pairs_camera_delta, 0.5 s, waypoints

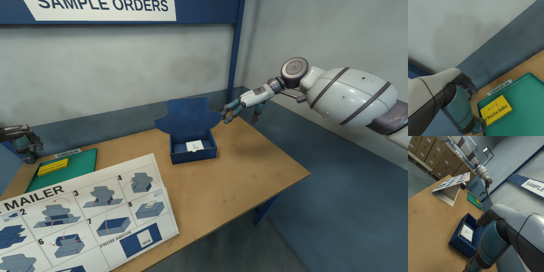R 160 -71 605, -25 63 74, -95 -3 -30, 119, tips 21 -14 152, 30 124 155, 6 131 154. L -757 77 606, -12 81 58, 53 54 -65, 69, tips 21 -13 153, 29 -102 155, 6 -103 154. Base. Head 3 40. Camera 567, 0 -77 -64

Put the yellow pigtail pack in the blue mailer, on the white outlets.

R: rotation rx=-0.1 ry=+0.1 rz=+0.0 index index_x=+0 index_y=+5 index_z=-2 middle middle_x=+0 middle_y=+0 middle_z=+0 | L: position x=-6 y=+76 z=+55 rotation rx=+2.2 ry=+2.0 rz=-2.3 grip=+1 thumb thumb_x=+0 thumb_y=+0 thumb_z=+0 index index_x=+0 index_y=+0 index_z=+0 middle middle_x=-1 middle_y=+0 middle_z=+1 | base forward=+0 left=+0 turn_left=+0.0
